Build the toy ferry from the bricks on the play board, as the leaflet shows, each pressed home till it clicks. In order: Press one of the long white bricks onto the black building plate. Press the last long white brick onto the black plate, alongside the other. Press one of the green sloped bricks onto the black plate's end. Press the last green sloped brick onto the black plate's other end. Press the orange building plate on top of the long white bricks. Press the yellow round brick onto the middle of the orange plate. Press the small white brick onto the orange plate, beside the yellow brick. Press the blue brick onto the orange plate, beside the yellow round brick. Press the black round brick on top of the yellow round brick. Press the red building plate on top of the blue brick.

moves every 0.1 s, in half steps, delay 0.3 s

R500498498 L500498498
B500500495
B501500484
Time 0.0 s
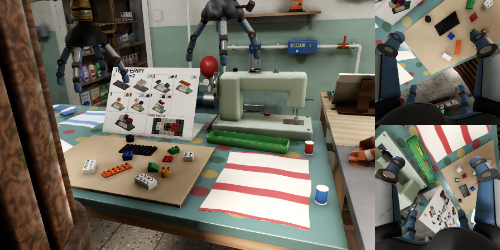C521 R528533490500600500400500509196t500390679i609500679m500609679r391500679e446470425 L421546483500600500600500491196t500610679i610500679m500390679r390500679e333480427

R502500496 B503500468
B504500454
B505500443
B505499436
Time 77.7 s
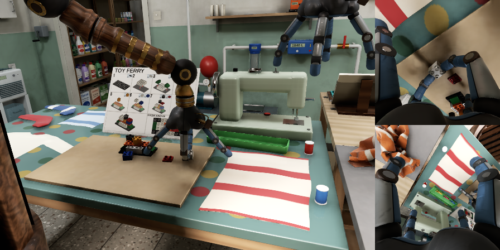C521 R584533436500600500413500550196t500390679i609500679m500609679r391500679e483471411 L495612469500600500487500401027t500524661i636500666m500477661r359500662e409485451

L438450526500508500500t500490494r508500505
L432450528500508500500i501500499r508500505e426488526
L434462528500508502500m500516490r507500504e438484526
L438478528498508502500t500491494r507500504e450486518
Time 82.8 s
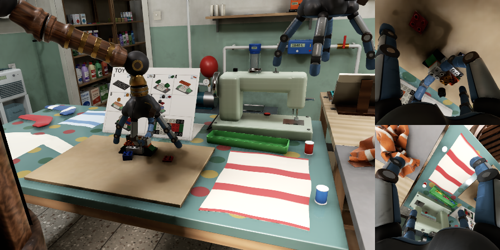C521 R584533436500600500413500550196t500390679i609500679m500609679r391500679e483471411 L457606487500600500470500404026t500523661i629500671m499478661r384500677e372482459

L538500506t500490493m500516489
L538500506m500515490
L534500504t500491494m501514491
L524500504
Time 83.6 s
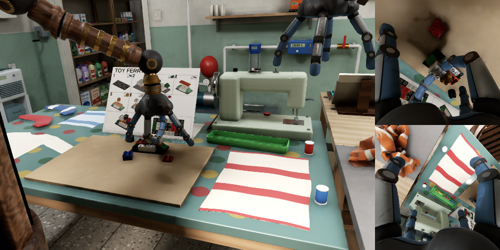C521 R584533436500600500413500550196t500390679i609500679m500609679r391500679e483471411 L468606490499600500470500405026t500523661i629500671m499478661r384500677e383481460

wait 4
L502498498t500495497m500507496
Lt500500501m500501500
Lt500501500m500499500
Lt500502500m500499500
Lt500502499m500498499
Lt500503500m500497500
Lt500506500i507500495m501493500r487500494
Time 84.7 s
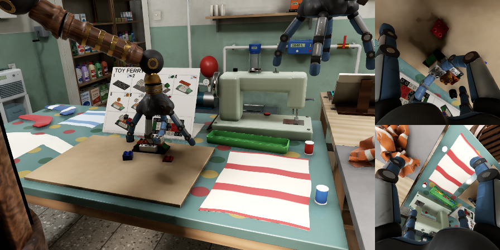C521 R584533436500600500413500550196t500390679i609500679m500609679r391500679e483471411 L469606490500600500470500405030t500525662i629500671m499476661r384500677e384481460

Lt500505501m501493502r483500491
Li513500490r479500487
Lr483500488
Li509500492r488500491
Li505500495r492500493
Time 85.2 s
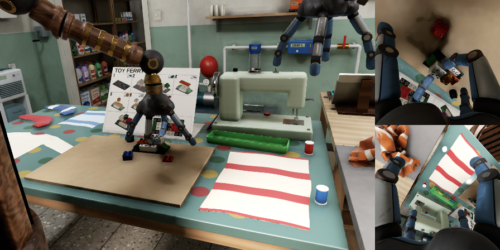C521 R584533436500600500413500550196t500390679i609500679m500609679r391500679e483471411 L469606490500600500470500405040t500531662i633500669m500471661r374500673e384481460

Li505500496
Li503500497r497500497
L498488496i503500497r495500496
L494472494i505500496r497500497
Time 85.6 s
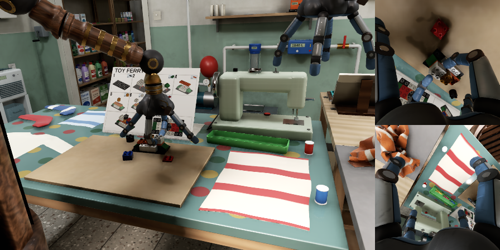C521 R584533436500600500413500550196t500390679i609500679m500609679r391500679e483471411 L469606490500600500470500404044t500532663i640500663m500468663r357500660e384481460

L486464492500496500500t500499500i503500497m500501500r496500496e474490510
L474468486500490500500i503500497r499500499
L460478476500486500500i505500496
L444490464500480500500i505500496
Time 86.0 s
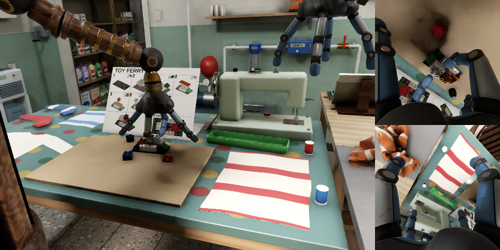C521 R584533436500600500413500550196t500390679i609500679m500609679r391500679e483471411 L468603489500600500470500404044t500532663i640500663m500468663r355500659e382481461

L438504462500476500500e440516470
L438518464498478500500i504500496
L444528466498480502500
L452534470500482502500
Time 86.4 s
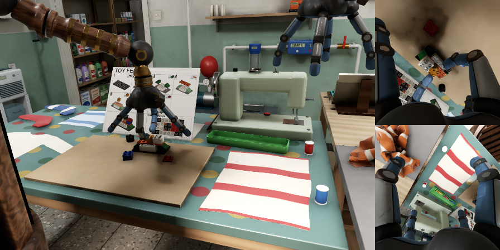C521 R584533436500600500413500550196t500390679i609500679m500609679r391500679e483471411 L458599484500600501484501401042t500531663i643500660m500469663r354500658e365483456

L462530476500486502500
L474520482500490502500
L484510488500494500500
L490504494
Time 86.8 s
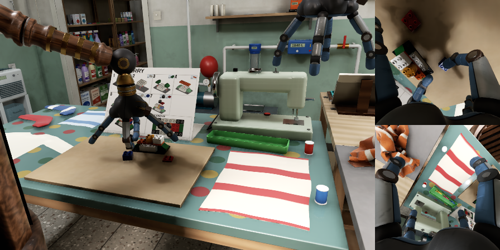C521 R584533436500600500413500550196t500390679i609500679m500609679r391500679e483471411 L447604478500600500497500400042t500531663i645500658m500469663r354500658e359486450

L494502496
hold
hold
hold
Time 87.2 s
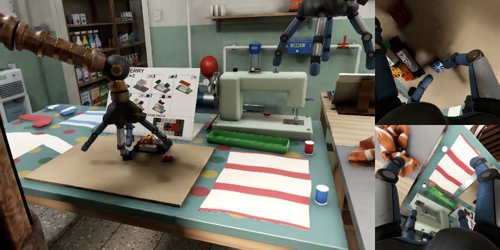C521 R584533436500600500413500550196t500390679i609500679m500609679r391500679e483471411 L443608476500600500502500400042t500531663i646500658m500469663r354500658e356487447

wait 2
L500510498t500499500m500501500
L498522498t500497498i497500503m500505497r503500502
L498524498t500495500i501500500m500505500r500500499e520504502
L500520498r499500499
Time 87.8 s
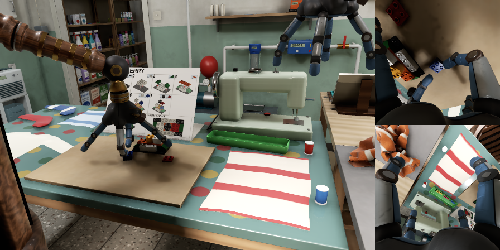C521 R584533436500600500413500550196t500390679i609500679m500609679r391500679e483471411 L443608475500600500502500400042t500531663i646500657m500469663r354500658e356488446

L500512496t500497501i501500499m500503501
Lt500498499i499500501m500504498r500500501
Lt500494496i496500503m500511494r506500505
L500496498t500500501i501500498m500501500r501500500
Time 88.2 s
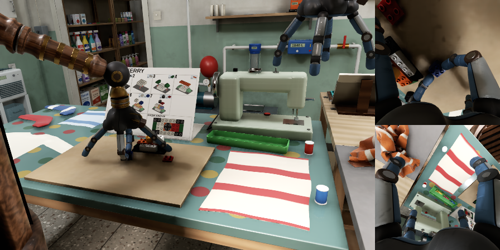C521 R584533436500600500413500550196t500390679i609500679m500609679r391500679e483470411 L442613476500600500502500400033t500526662i646500658m500474662r355500658e358488446

L500492498t500499500i501500499m500501500r502500501
L500486500t500497498i493500505m500504498r506500505
L504476504500502500500i492500506m500504497r507500505
L508466508500504500500t500495498i492500506m500506497r508500506
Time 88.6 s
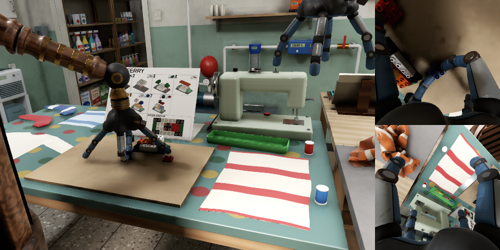C521 R584533436500600500413500550196t500390679i609500679m500609679r391500679e483471411 L443613475500600500502500400029t500525663i643500660m500477662r358500660e358488446

L512460522500512500500t500492495i492500506m500511493r508500506
L520458536500518500500t500488493i492500505m500517489r507500505
L526458548500524502500t500489493i492500505r508500505e528470552
L532460552500526500500i492500505r508500505e536468556
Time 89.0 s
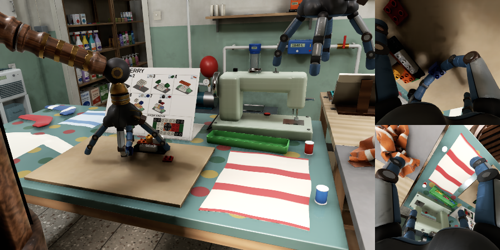C521 R584533436500600500413500550196t500390679i609500679m500609679r391500679e483471411 L444608477500600500499500400027t500524662i636500665m500477661r365500665e357486449

L528472548500524500500t500490494i492500505m500516490r508500505e536472546
L522486538500520500500t500491494i492500504r509500505
L516494526500514500500i491500504m500515490r508500504
L510498514500508498500i493500503m500515491r506500503
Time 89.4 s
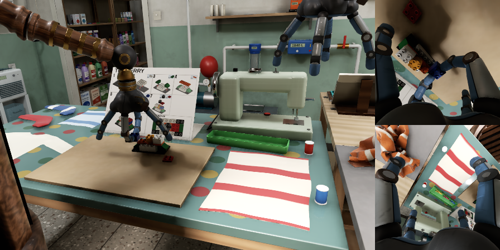C521 R584533436500600500413500550196t500390679i609500679m500609679r391500679e483470411 L449600487500600500483500401026t500523661i627500671m500477661r373500671e361481457

L506500508502506498500m500514491r504500502
L502500504
Lt500492495
hold
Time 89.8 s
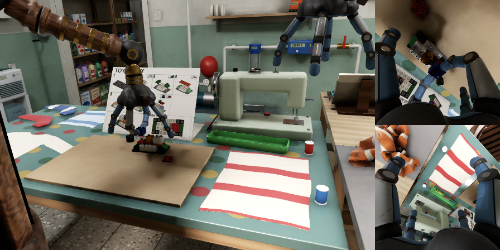C521 R584533436500600500413500550196t500390679i609500679m500609679r391500679e483471411 L453599493500600499472499404026t500523662i617500676m500477661r382500676e366478462

L500498498
Lm500513492
hold
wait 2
L498502498
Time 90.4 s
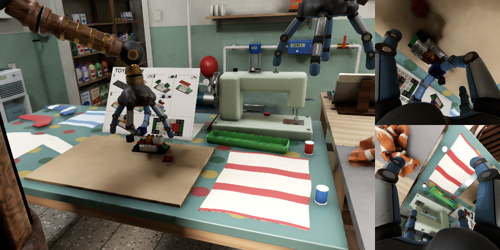C521 R584533436500600500413500550196t500390679i609500679m500609679r391500679e483471411 L453599494500600500471500404026t500523662i616500677m500477662r384500677e367478462

L498508498
L500514498
L502518496
L504518494
L504514494
L504508498
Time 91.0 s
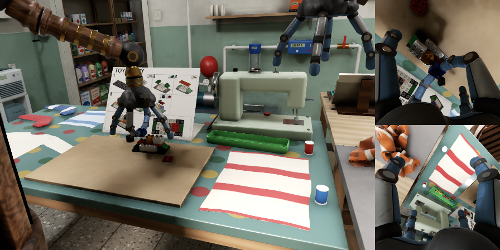C521 R584533436500600500413500550196t500390679i609500679m500609679r391500679e483471411 L453601495500600500471500404026t500523662i616500677m500477662r384500677e368479462

L502506500
L500504496
hold
L500500498
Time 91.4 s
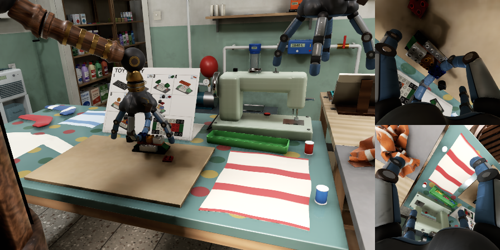C521 R584533436500600500413500550196t500390679i609500679m500609679r391500679e483471411 L453605494500600500471500404026t500523662i616500677m500477662r384500677e370480461

L502502500
L502504498
L500508498
L498510496
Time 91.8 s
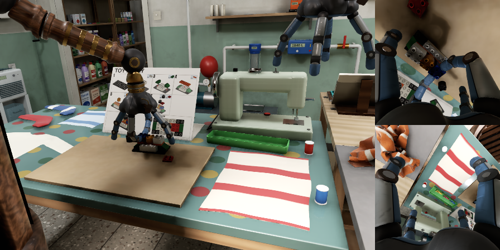C521 R584533436500600500413500550196t500390679i609500679m500609679r391500679e483470411 L454605494500600500471500404026t500523662i616500677m500477661r384500677e371480461

L498512496m500514491
L500514496
L500514496
Lt500490494m500517490e518500504
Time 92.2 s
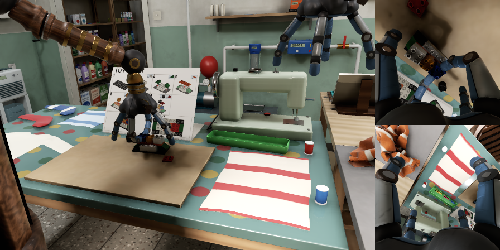C521 R584533436500600500413500550196t500390679i609500679m500609679r391500679e483470411 L454606494500600500471500404026t500523661i616500677m500477661r384500677e371481460

Lt500488494m500518490
Lt500488493m500519489
hold
hold
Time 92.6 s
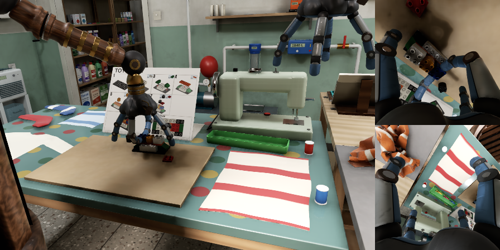C521 R584533436500600500413500550196t500390679i609500679m500609679r391500679e483470411 L454607494500600500471500404026t500523660i616500677m500477660r384500677e372480460

L500504496t500494497m500510495
L500498498t500500501m500501500
L500498498t500501500m500499500
Lt500502500m500498500
Lt500502499m500498500
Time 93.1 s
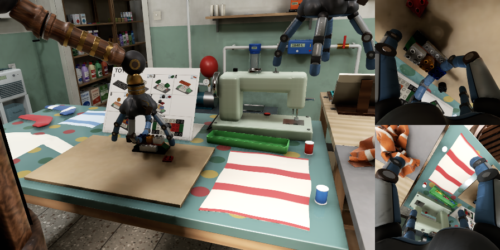C521 R584533436500600500413500550196t500390679i609500679m500609679r391500679e483470411 L454607494500600500471500404026t500523661i616500677m500477660r384500677e372480461

L498496498t500503500m500497500
L498482500t500504500m500496500
L496468502t500502500i502500499m500498500r498500499
L488464510t500502501i514500493m500498501r485500492
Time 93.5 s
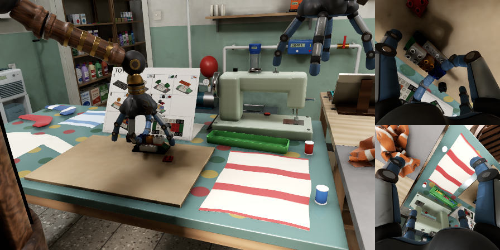C521 R584533436500600500413500550196t500390679i609500679m500609679r391500679e483470411 L454607494500600500471500404031t500526661i616500677m500475660r384500677e371480461

L482470518i521500489m500498502r483500491
L476486528t500502501i517500490m500497502r483500490
L470502536i515500489r485500489e502488514
L460516546500498502500t500501501i510500492r488500491e508490514
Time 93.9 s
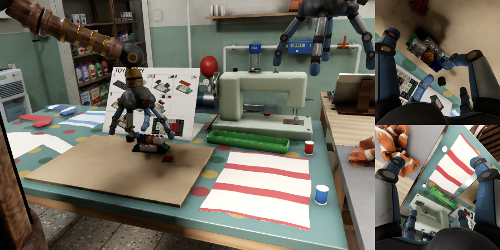C521 R584533436500600500413500550196t500390679i609500679m500609679r391500679e483470411 L451600497500600500471501404038t500529662i628500671m500472661r372500671e366478462

L458526550i509500493r490500492e514496508
L462528544500498500500i505500496e516500504
L468522536i502500498
L478514524
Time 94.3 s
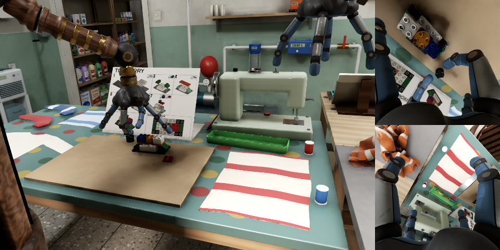C521 R584533436500600500413500550196t500390679i609500679m500609679r391500679e483470411 L444602506500600500471500404041t500530662i642500661m500470662r358500661e366476464

L488508514
L492504506502498500500i503500497
L494502502
hold
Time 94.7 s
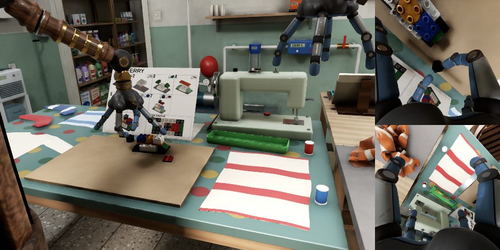C521 R584533436500600500413500550196t500390679i609500679m500609679r391500679e483471411 L438607514500600500472500404041t500531663i643500660m500470662r354500658e368476464

L500498500500500500500
hold
hold
hold
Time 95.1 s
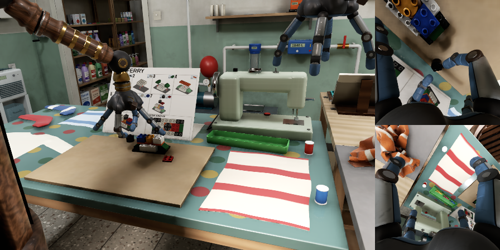C521 R584533436500600500413500550196t500390679i609500679m500609679r391500679e483471411 L437608514500600500473500404041t500531663i643500660m500470662r354500658e368477464

L502508494i504500496
L502520494t500497500i503500497m500502500
L502522494t500495500m500504500
L502518496t500495500
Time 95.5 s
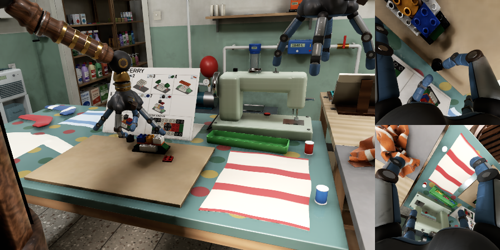C521 R584533436500600500413500550196t500390679i609500679m500609679r391500679e483471411 L437608514500600500473500404041t500531663i643500660m500470662r354500658e368477464

L500510498t500496500m500504500
Lt500499499i503500497m500502499
Lt500496498i501500499m500506497r503500502
L500496496t500499500i504500496m500501500r500500499
